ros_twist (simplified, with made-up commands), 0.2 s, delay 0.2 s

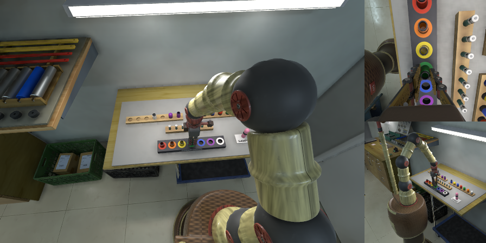R 444 153 73, -1 0 -100, 99 12 -1, 22. Camera 47 196 860, 55 2 -83, 3 -100 0

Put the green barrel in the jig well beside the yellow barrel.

twist: {linear: {x: 0.001, y: 0.000, z: -0.003}, angular: {x: 0.00, y: 0.00, z: 0.00}}
gripper: {position: 0.000}
